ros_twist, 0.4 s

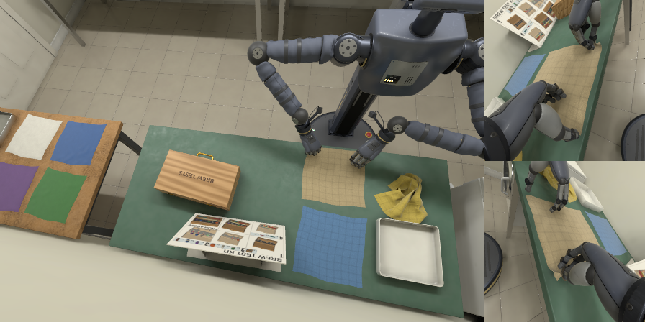R 332 -273 814, 0 0 -100, 72 69 1, 0, tips 16 57 119, 24 60 124, 5 44 120, -10 43 56, -22 42 51. L 340 -53 827, 0 0 -100, -72 70 1, 75, tips 15 -2 125, 21 -89 125, 4 -94 125, -12 -93 122, -28 -95 107. Base. Camera 843 -423 1960, -33 -15 -93, -16 98 -10

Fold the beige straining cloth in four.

right_twist: {linear: {x: 0.000, y: 0.000, z: 0.000}, angular: {x: 0.00, y: 0.00, z: 0.00}}
right_gripper: {position: 0.000}
right_thumb: {thumb_x: 0.000, thumb_y: 0.000, thumb_z: 0.000}
right_index: {index_x: 0.000, index_y: 0.000, index_z: 0.000}
right_middle: {middle_x: 0.000, middle_y: 0.000, middle_z: 0.000}
right_ring: {ring_x: 0.000, ring_y: 0.000, ring_z: 0.000}
right_little: {little_x: 0.000, little_y: 0.000, little_z: 0.000}
left_twist: {linear: {x: 0.001, y: 0.000, z: -0.011}, angular: {x: -0.01, y: 0.00, z: 0.00}}
left_gripper: {position: 0.055}
left_thumb: {thumb_x: 0.000, thumb_y: -0.019, thumb_z: 0.000}
left_index: {index_x: 0.000, index_y: 0.018, index_z: 0.001}
left_middle: {middle_x: 0.000, middle_y: 0.021, middle_z: 0.000}
left_ring: {ring_x: 0.000, ring_y: 0.019, ring_z: 0.000}
left_little: {little_x: -0.001, little_y: 0.024, little_z: 0.003}
cmd_vel: {linear: {x: 0.000, y: 0.000}, angular: {z: 0.000}}
